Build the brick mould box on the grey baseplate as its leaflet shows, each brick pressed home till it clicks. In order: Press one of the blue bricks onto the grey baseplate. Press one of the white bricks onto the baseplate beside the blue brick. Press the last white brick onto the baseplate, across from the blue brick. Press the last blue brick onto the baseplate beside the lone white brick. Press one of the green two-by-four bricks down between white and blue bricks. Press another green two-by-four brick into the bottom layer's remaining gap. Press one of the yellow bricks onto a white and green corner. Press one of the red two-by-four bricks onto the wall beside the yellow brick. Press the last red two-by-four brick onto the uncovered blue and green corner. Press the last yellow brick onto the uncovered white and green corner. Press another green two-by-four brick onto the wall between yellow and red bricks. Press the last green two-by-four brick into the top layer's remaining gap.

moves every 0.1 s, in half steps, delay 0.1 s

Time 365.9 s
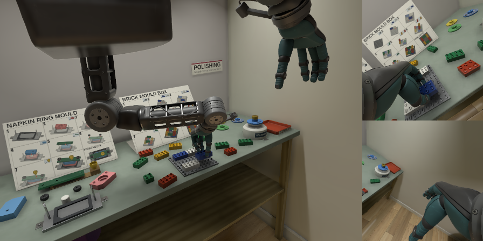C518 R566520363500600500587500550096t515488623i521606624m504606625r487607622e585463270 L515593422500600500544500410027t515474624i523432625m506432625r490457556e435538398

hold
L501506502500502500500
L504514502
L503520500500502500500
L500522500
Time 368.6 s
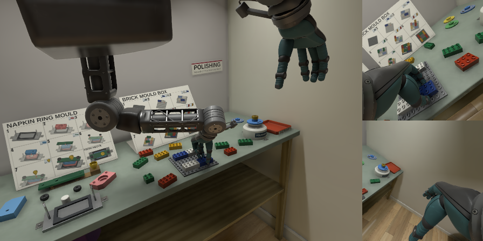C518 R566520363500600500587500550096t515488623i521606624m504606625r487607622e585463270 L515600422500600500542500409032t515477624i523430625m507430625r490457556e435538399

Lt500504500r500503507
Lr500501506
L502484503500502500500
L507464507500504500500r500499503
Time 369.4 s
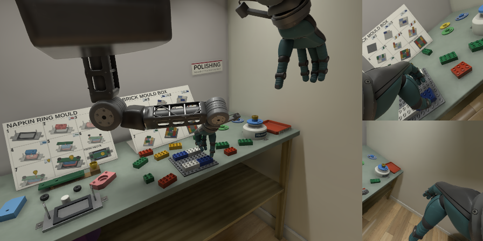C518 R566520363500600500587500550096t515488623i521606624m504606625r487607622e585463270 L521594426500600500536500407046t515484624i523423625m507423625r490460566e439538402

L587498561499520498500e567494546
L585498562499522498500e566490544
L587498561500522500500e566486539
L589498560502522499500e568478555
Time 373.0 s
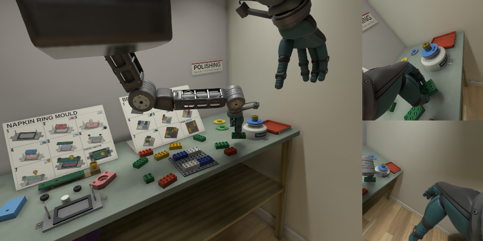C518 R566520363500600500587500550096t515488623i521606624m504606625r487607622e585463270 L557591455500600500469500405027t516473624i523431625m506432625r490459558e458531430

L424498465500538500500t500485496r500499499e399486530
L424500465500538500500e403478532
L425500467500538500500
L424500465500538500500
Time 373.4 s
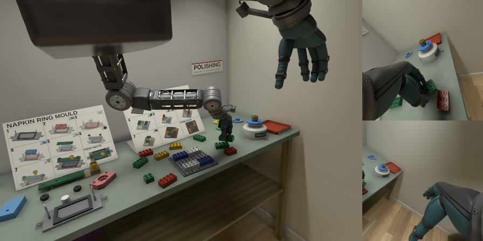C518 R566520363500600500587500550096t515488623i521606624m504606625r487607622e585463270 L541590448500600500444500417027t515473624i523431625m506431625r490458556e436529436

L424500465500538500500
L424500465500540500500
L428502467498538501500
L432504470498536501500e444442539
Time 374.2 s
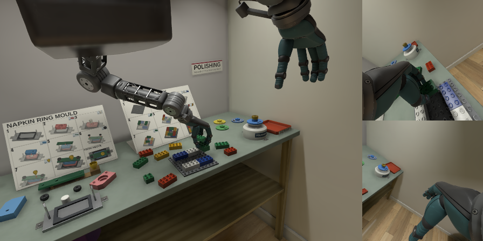C518 R566520364500600500587500550096t515488623i521606624m504606625r487607622e585463270 L513592435500600500412500453027t515473624i523431625m506431625r490458556e410511449

hold
hold
L502506499504504502500
L500512497509508506500
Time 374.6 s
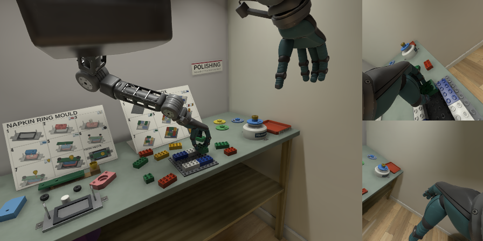C518 R566520363500600500587500550096t515488623i521606624m504606625r487607622e585463270 L512594435500600500411500455027t515473624i523431625m506431625r490458556e409511449

L500516497509506506500
L500514497508502504500
L500510497m500509497r500499500
L502504496500500500500
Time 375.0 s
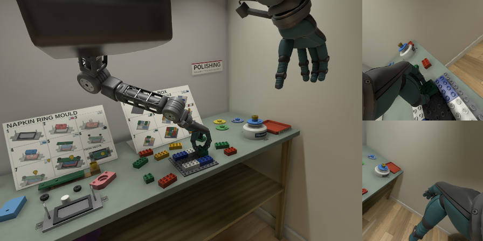C518 R566520363500600500587500550096t515488623i521606624m504606625r487607622e585463270 L512596435497600506409499458027t515473624i523431625m506431625r490458556e411513447

L502504499495500496500
L500504500492500496500
L498506501492500496500
L500508503492500496500
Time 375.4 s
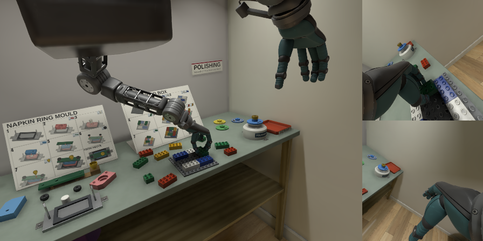C518 R566520363500600500587500550096t515488623i521606624m504606625r487607622e585463270 L513597434498600504409500458027t515473624i523431625m506432625r490457556e410513447

L500512503
L500512500
L500512500
L500510500
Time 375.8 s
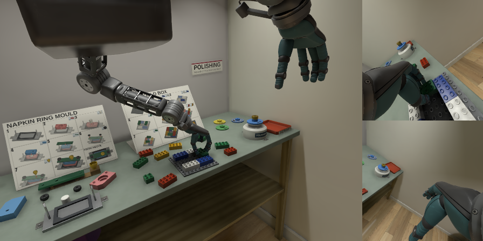C518 R566520363500600500587500550096t515488623i521606624m504606625r487607622e585463270 L513600434500600500409500458027t515473624i523431625m506432625r490457556e410513447

L500506500
hold
hold
L497510500t501476492i499512497m500513495
L493520497t502471489i499515496m500515494
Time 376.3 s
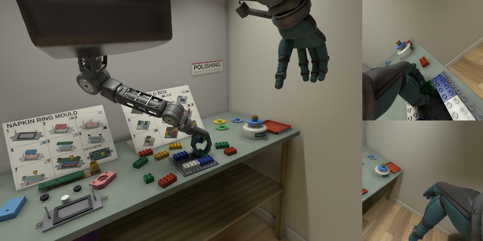C518 R566520364500600500587500550096t515488623i521606624m504606625r487607622e585463270 L513601434500600500409500458027t515473624i523432625m506432625r490457556e410513446

L490528497t502470489i499515496m500515494
L488534496
L488532496t503469488
hold
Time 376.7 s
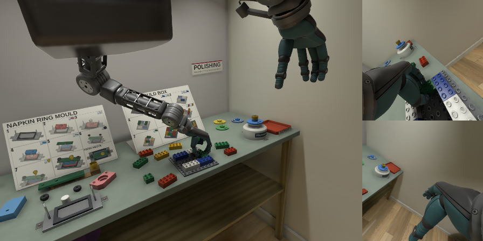C518 R566520364500600500587500550096t515488623i521606624m504606625r487607622e585463270 L513602434501600500409501458026t515473624i523433625m507433624r490457556e410514445

hold
L493512497t501484496i499507498m499507498
L499498498t500500501i500501500m500501500
L500496500t500502500i500498500m500498500
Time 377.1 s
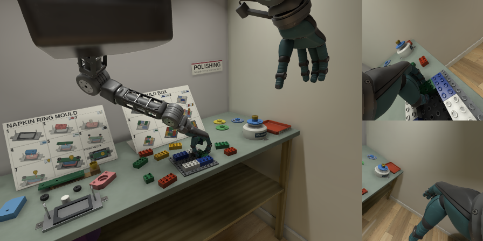C518 R566520364500600500587500550096t515488623i521606624m504606625r487607622e585463270 L513602434501600500409501458026t515473624i524432625m507432624r490457556e410514445

Lt500504500i500496500m500496500
Lt500508499i500491500m500492500r500501502
Lt500509500m500492501r500502506
Lt500506500i500496500m499495501r500503507
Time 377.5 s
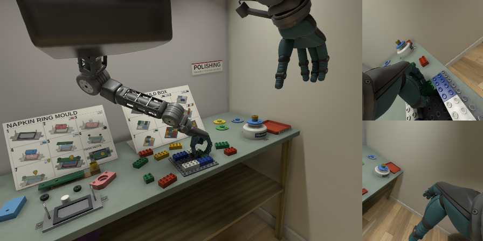C518 R566520363500600500587500550096t515488623i521606624m504606625r487607622e585463270 L512602434500600500409500458039t515480624i524426625m507426624r490457557e410514446

L500496500r500502506
L500474507500498500500r500501504
L501454519500494500500r500500503
L502456555500488500500
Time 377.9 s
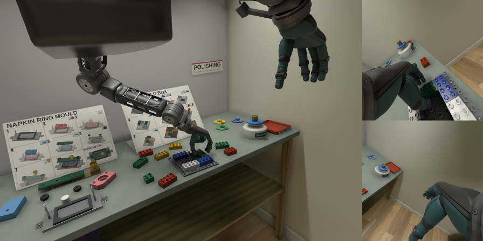C518 R566520363500600500587500550096t515488623i521606624m504606625r487607622e585463270 L513598435500600500410500457046t515484624i524423625m506423625r490460565e410513447

L503472588500482500500i500499500e504466537
L505484611500480500500
L507492617500478500500
L505498614499478498500
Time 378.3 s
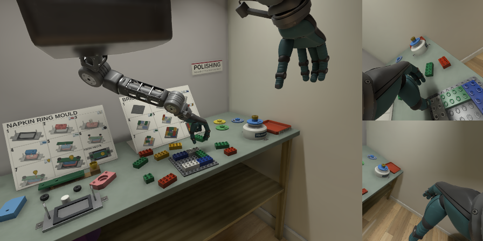C518 R566520364500600500587500550096t515488623i521606624m504606625r487607622e585463270 L513593454500600500416500446047t515484624i524423625m506423625r490460566e410506453

L505500611499478498500
L504500603500482500500
L503504588500484500500
L502512562500488500500
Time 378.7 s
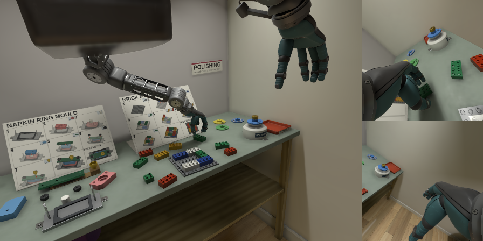C518 R566520364500600500587500550096t515488623i521606624m504606625r487607622e585463270 L514593476500600499424500435047t515484624i524422625m506423625r490460566e413504457

L502518540500490500500
L501514519
hold
hold
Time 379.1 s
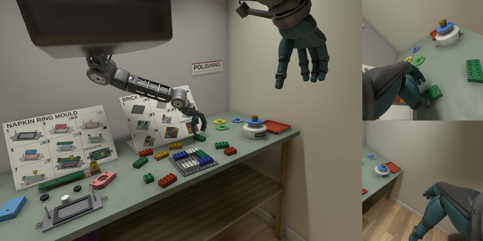C518 R566520363500600500587500550096t515488623i521606624m504606625r487607622e585463270 L514596484500600499428499430047t515484624i524422625m506423625r490460566e416506457

hold
hold
hold
L500516497500502500500
L502528496500504500500t500495500i500504500m500505500
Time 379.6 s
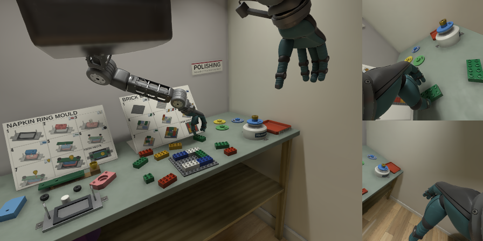C518 R566520364500600500587500550096t515488623i521606624m504606625r487607622e585463270 L514596484500600499428500430047t515484624i524422625m506423625r490460566e416506457

L500532497
L500524500502502499500m500505500
L500518500t500496500i500504500m500505500
L500512500m500505500
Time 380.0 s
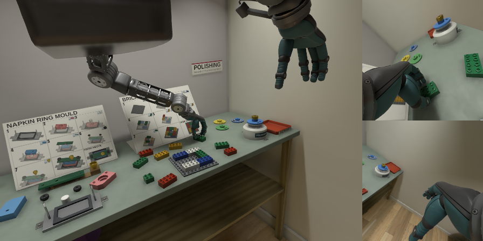C518 R566520364500600500587500550096t515488623i521606624m504606625r487607622e585463270 L514602483500600500427500432037t515480624i524426625m506428625r490460566e417509455

L500506500t500497500i500504500m500505500
L500504500t500497500i500503500m500505500
Lt500496500i500503500m500505500
Lt500501500i500503501m500499500
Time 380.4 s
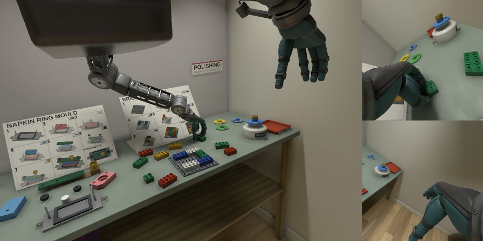C518 R566520363500600500587500550096t515488623i521606624m504606625r487607622e585463270 L514603483500600500427500432030t515477624i524431625m506433626r490460566e418510455

Li500503500
Li500504500m500499499
Lt500499500i500501500m500501500
Lt501492499i500503499m500504499r500500499
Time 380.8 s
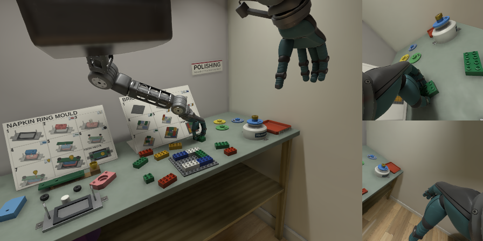C518 R566520363500600500587500550096t515488623i521606624m504606625r487607622e585463270 L514604483500600500427500432031t515479624i524434625m506432625r490460566e418510454

L500488500t501485497i499505498m500507498r500500497
L499464498t502482496i499508498m500508497
L493446483500504500500t501483496r500500497e477460523
L480444451501510502500i499509498m499508497r500500497
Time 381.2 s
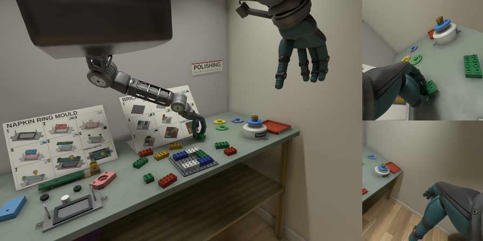C518 R566520363500600500587500550096t515488623i521606624m504606625r487607622e585463270 L514599483501600500426500432027t515476624i524434625m507434625r490460563e417508455

L469458421501514502500
L464476403498514501500r500500497
L463490399498514501500
L460496398500514500500r500499497
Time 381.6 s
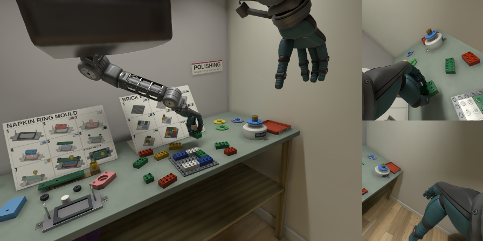C518 R566520363500600500587500550096t515488623i521606624m504606625r487607622e585463270 L508591467500600500421500439027t515476624i524434625m506434625r490460560e409500458

L460500398500514500500
L461502400500516500500
L462502402498516501500r500499498e477496485
L461502403498514501500e478498483
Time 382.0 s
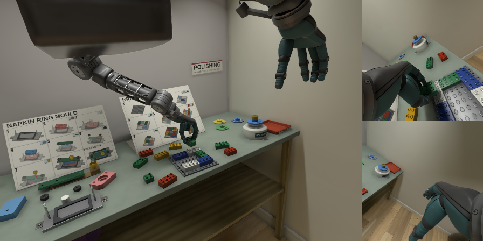C518 R566520363500600500587500550096t515488623i521606624m504606625r487607622e585463270 L500591445500600501414500448027t515476624i524434625m506434625r490459557e402498454

L465504412500512500500e478504479
L470506423500510500500r499499499
L479512442500508500500
L485520464498506501500
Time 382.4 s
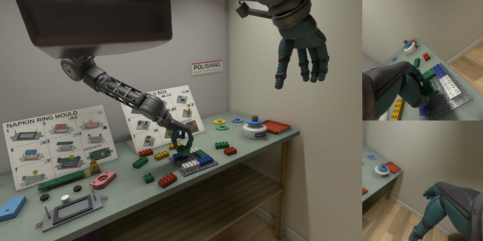C518 R566520363500600500587500550096t515488623i521606624m504606625r487607622e585463270 L493591428500600500411500455027t515476624i524434625m506434625r490458556e397499450

L492520481
hold
L500502500
hold
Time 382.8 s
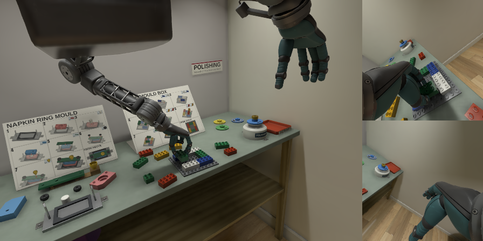C518 R566520363500600500587500550096t515488623i521606624m504606625r487607622e585463270 L491594424500600500410500457027t515476624i524434625m506434625r489457555e396501447

hold
L500504500506498501500
L499508498511496505500
L499512496511498505500
L500512497508500504500
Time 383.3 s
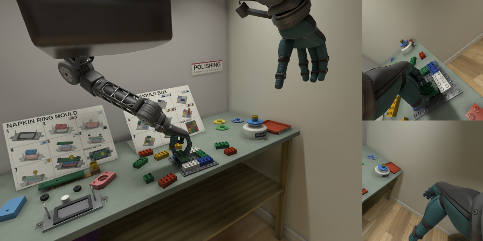C518 R566520363500600500587500550096t515488623i521606624m504606625r487607622e585463270 L491595424498600503410500456027t515476624i524434625m506434625r489457555e396503445

L502508499
L502504496500500500500
L500504497496500498500
L500504500492500496500
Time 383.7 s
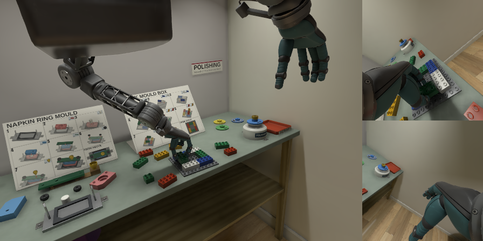C518 R566520363500600500587500550096t515488623i521606624m504606625r487607622e585463270 L492597424497600507410500456027t515476624i524434625m506434625r489457555e396506443

L500506503491500494500
L500508503492500496500
L498512501
L500512500497500500500
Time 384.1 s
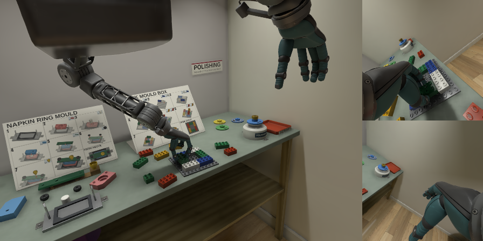C518 R566520364500600500587500550096t515488623i521606624m504606625r487607622e585463270 L491598424500600501410500456027t515476624i524434625m506434625r489457555e396504444

L500512500
L500510500
hold
hold
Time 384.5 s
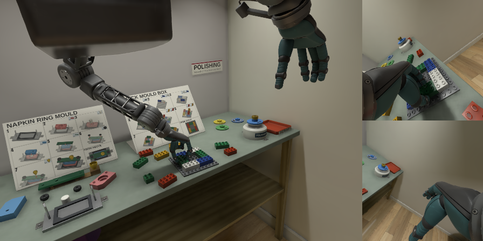C518 R566520363500600500587500550096t515488623i521606624m504606625r487607622e585463270 L491601424500600500410500456027t514476624i524434625m506434625r489457555e396505443

L497510500t502480494i498510497m500509497
L494518499t504470490i498515495m500514495r500500501
L493526500t504469489
L490532500t504468489i498516495m500514495
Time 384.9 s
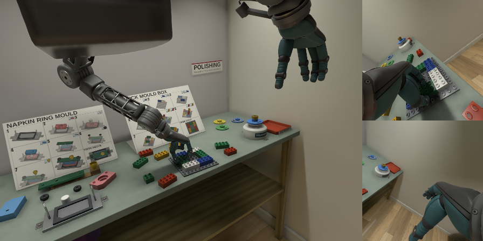C518 R566520364500600500587500550096t515488623i521606624m504606625r487607622e585463270 L491601424501600500410500456026t514475624i524435625m506435625r489457556e396505442

Li498515495m499515494
hold
L490524497
hold
L492520499t503476493i498511497m500511496
L494510499t501492498i499504499m500504499
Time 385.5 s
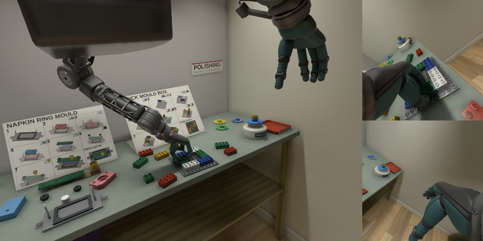C518 R566520364500600500587500550096t515488623i521606624m504606625r487607622e585463270 L491602424501600500410500456025t515475624i524435625m506435624r489457556e396506442

L497498500t500501500i500499500m500499500
L500496500t500503500i500497500m500497500
Lt500504500i500495500m500495500
Lt500508500i500489500m500489500r500502504
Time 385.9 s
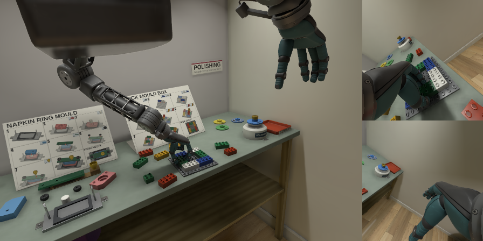C518 R566520363500600500587500550096t515488623i521606624m504606625r487607622e585463270 L491602424500600500410500456031t514478624i524433625m506432625r489457556e396506442

Li500491500m500491500r501502506
Lt500503500r501502507
L500496500500498500500m500499500r501501505
L498480501500494500500r500500504e499492508
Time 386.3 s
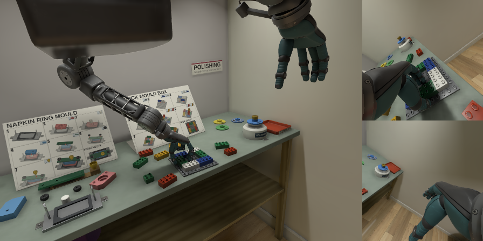C518 R566520363500600500587500550096t515488623i521606624m504606625r487607622e585463270 L491602424500600500410500456047t514484624i524423625m506423625r490460563e396506442

L497466500500488500500e494486509
L492466506500478500500
L489476508500466500500
L485486513500460500500
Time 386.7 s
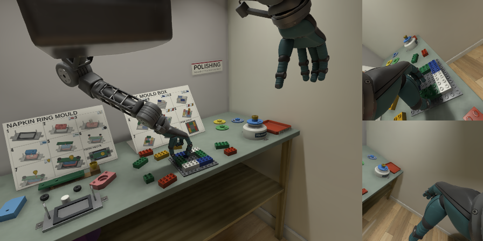C518 R566520364500600500587500550096t515488623i521606624m504606625r487607622e585463270 L490596425500600500416500445046t514484624i524423625m506423625r490459566e395504443

L480490514500460500500
L480492517500462500500
L480494517501460502500
L480498517501460502500
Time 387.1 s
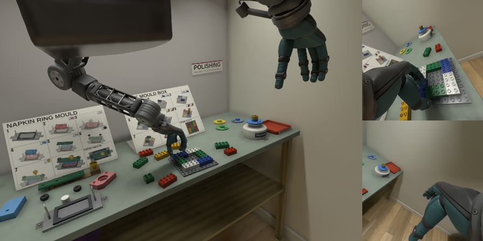C518 R566520363500600500587500550096t515488623i521606624m504606625r487607622e585463270 L486593428500600499435500424046t514484624i524423625m506423625r490459566e391506436

L480498514500460500500
L480498517502460499500e494514467
L480498517500460500500
L481498518501462502500
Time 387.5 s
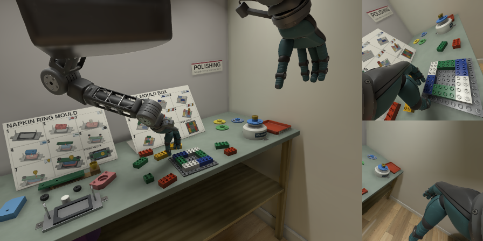C518 R566520363500600500587500550096t515488623i521606624m504606625r487607622e585463270 L482593431501600500460500408046t514484624i524423625m506423625r490459566e389509428

L480500517501462502500
L480500517500460500500
L478500518500460500500
L478500518500460500500
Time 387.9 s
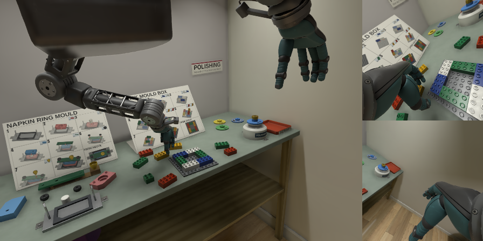C518 R566520363500600500587500550096t515488623i521606624m504606625r487607622e585463270 L478593435500600500488500401046t514484624i524423625m506423625r490459566e389512421

L480500517500460500500e507518468
L480500517500460500500e511518470
L481500518501462502500e513518469
L480502517501462502500e514520468
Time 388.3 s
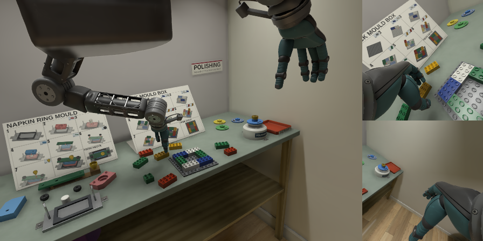C518 R566520364500600500587500550096t515488623i521606624m504606625r487607622e585463270 L474593439500600500517500401046t514484624i524423625m506423625r490459566e390516414

L480504517500460500500e514520468
L480504517500460500500e517520468
L482504515500462500500e518518470
L485510513500466500500e520518473
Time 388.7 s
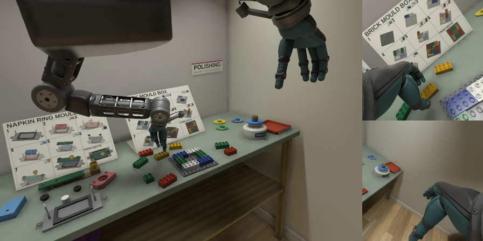C518 R566520363500600500587500550096t515488623i521606624m504606625r487607622e585463270 L470593442500600500544500410046t514484624i524423625m506423625r490459566e393520407

L488516511500470500500e521518478
L493512505501482502500
hold
hold
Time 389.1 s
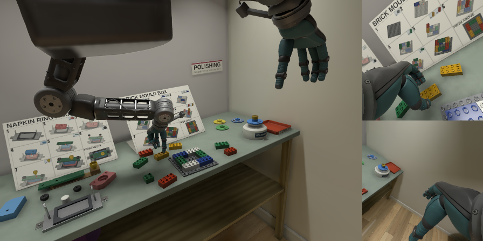C518 R566520363500600500587500550096t515488623i521606624m504606625r487607622e585463270 L468595444500600500559500419046t514484624i524423625m506423625r490459566e397523402

L500500500
L500502500
L500514503
L500526503t501495500i500504500m500504500
L500528503
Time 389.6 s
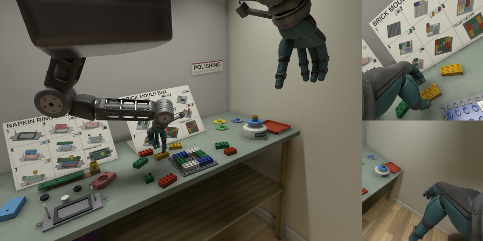C518 R566520363500600500587500550096t515488623i521606624m504606625r487607622e585463270 L467597444500600500559500419046t514484624i524423625m506423625r490459566e397523402

L500524500i500504500m500504500
L500518500t500497500i500504500m500504500
L500512500t500497500m500504500
L498508501i500503500m500504500
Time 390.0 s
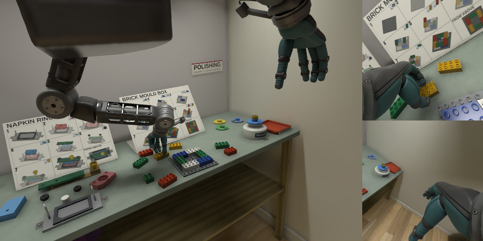C518 R566520363500600500587500550096t515488623i521606624m504606625r487607622e585463270 L468602444500600500559500419036t515479624i524428625m506428625r490459566e399524402

Lt500497500i500504500m500504500
Lt500497500m500504500
Lt500497500i500503500m500501500
Lt500502500i500501500m500499500
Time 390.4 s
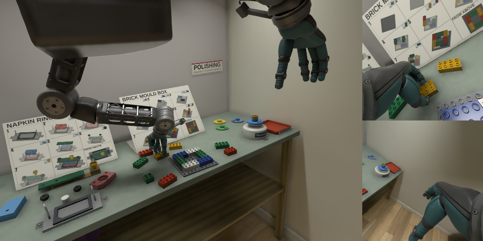C518 R566520363500600500587500550096t515488623i521606624m504606625r487607622e585463270 L467603444500600500559500419030t515477624i524432625m506432625r490459566e399524402

Lt500495499i500501500m500502499
L500498500t501488497i499504499m500506498r500500497
L500478500500502500500t501482496i499507499m499508498
L502460499500508500500t501484496i499507498r500500497e481486511
